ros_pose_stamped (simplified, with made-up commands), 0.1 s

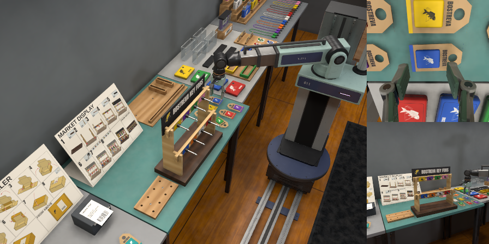R 382 -503 856, 0 0 -100, 3 -100 0, 54. Base. Camera 1893 95 2148, -64 -35 -68, -48 88 0
pose: {position: {x: 0.3824, y: -0.5033, z: 0.8561}, orientation: {x: -1.000, y: -0.017, z: 0.000, w: 0.001}}
gripper: {position: 0.0540}
base: {forward: 0.0000, left: 0.0000, turn_left: 0.000}

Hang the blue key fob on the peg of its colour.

pose: {position: {x: 0.3823, y: -0.5033, z: 0.8329}, orientation: {x: -1.000, y: -0.017, z: 0.000, w: 0.001}}
base: {forward: 0.0001, left: 0.0000, turn_left: 0.000}
